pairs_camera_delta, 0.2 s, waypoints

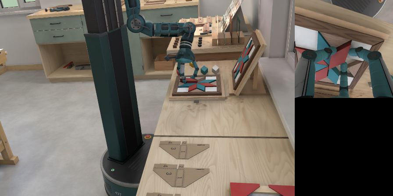R 201 -103 1511, 11 90 43, 43 -43 79, 36, tips 0 -29 152, 18 11 150, -25 15 152. Base. Camera 635, -11 -90 -43

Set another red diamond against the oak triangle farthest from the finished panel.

position x=-2 y=+6 z=+4 rotation rx=-0.1 ry=+0.1 rz=-0.2 grip=-14 thumb thumb_x=+0 thumb_y=+7 thumb_z=-2 index index_x=+0 index_y=-1 index_z=+0 middle middle_x=+6 middle_y=-7 middle_z=-2 | base forward=+0 left=+0 turn_left=+0.0
